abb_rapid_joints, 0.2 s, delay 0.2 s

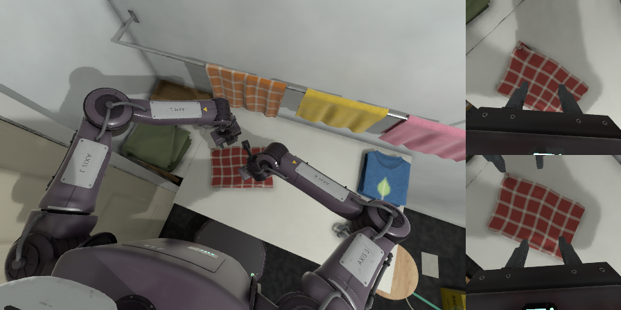R joints 58 39 -84 107 -65 -34 104, 435 -69 160, 23 18 -96, 66 -75 2, 55. L joints 93 6 -127 74 -54 12 22, 526 47 157, 1 0 -100, 66 -75 1, 55. Torso joints 891. Base. Camera 218 -125 988, 29 16 -94, 24 -97 -9
T_ROB_R: MoveAbsJ [58.1,38.7,-83.6,106.9,-64.7,-34.4,104.0], vmax, fine, tool0;
T_ROB_R: g_MoveTo 54.7;
T_ROB_L: MoveAbsJ [93.3,6.4,-127.4,73.6,-54.5,12.2,21.6], vmax, fine, tool0;
T_ROB_L: g_MoveTo 55.1;
Set_torso [890.8];
Set_base [0.0,0.0,0.0];

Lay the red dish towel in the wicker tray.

T_ROB_R: MoveAbsJ [55.8,35.7,-83.0,111.2,-68.9,-43.4,123.1], vmax, fine, tool0;
T_ROB_L: MoveAbsJ [93.4,3.4,-126.6,71.2,-55.6,11.9,9.9], vmax, fine, tool0;
Set_torso [893.2];
Set_base [-0.1,0.0,0.0];
